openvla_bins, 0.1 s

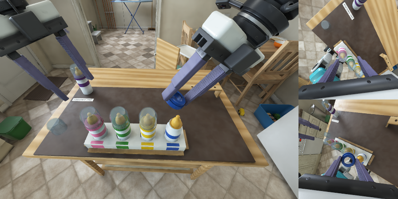R 71 -6 294, -51 61 61, 84 20 51, 56. L -198 -39 315, 25 68 69, 51 -70 50, 75. Base. Head 0 46. Camera 1313, 0 -70 -72

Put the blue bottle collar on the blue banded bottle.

130 135 135 139 121 97 79 124 128 129 126 110 130 149 128 128 128 128 128
